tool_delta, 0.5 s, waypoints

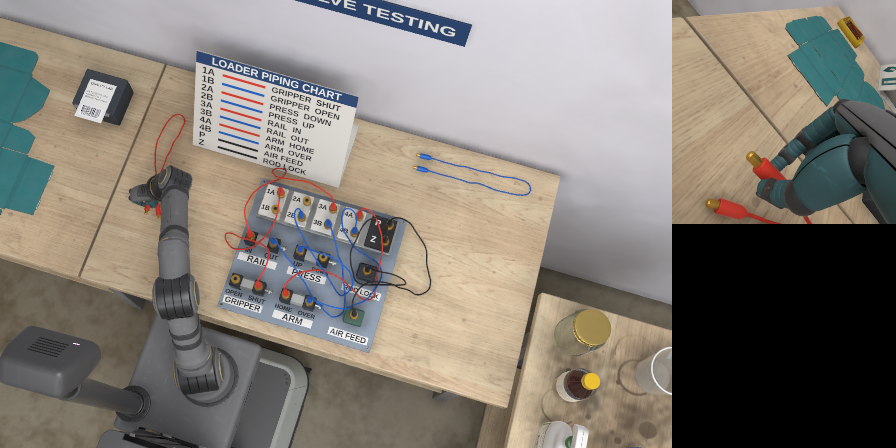R -455 1875 616, 0 100 0, -98 0 18, 4, tips 13 28 104, 13 50 106, 5 38 53. Base. Camera 1957, 2 96 29, 100 -2 0

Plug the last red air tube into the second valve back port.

R503506500500500502496t501507498i501492498m500500500 B500496500
